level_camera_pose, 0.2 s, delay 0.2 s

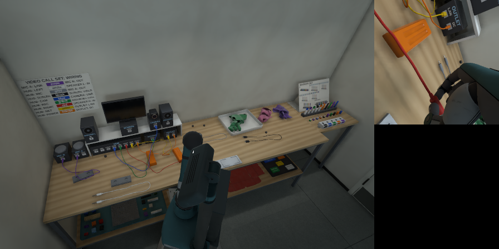R 128 1195 1020, 43 90 7, -37 11 92, 3, tips 18 34 106, 18 58 108, 7 45 63. Base. Camera 1282, 2 66 75, 100 -3 0
R532799505543590507463511592003t500500500i500500500m500500500 B500500500

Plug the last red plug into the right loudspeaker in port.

R528774509549587510449519584000t500506497i501493496m500499500
